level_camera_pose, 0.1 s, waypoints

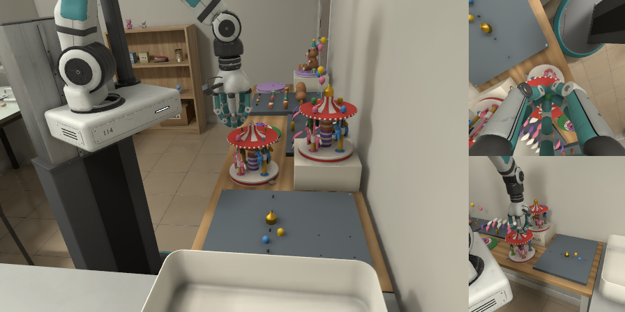R -24 342 871, 0 100 -1, 2 1 100, 11, tips 0 -12 147, 13 -4 146, 9 12 146, -8 11 147, -11 -4 147. Base. Camera 533, -3 46 89, 100 7 0
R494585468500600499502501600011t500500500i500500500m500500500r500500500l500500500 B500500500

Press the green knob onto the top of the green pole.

R498587487500600500501500600000t500508495i489504494m493491493r508489493l511503494
